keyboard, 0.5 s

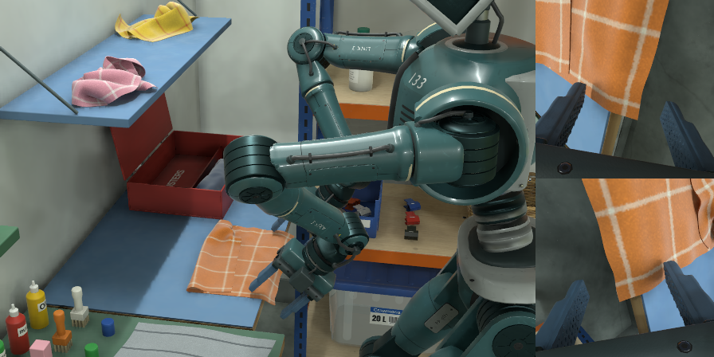R 51 801 1415, -61 78 12, -77 -62 14, 70. L 7 801 1179, -65 75 13, 73 67 -14, 70. Base. Camera 799, 0 42 91, 100 0 0

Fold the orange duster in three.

R> a23 r8 w8 l1 x8 L> a23 r6 w1 x8
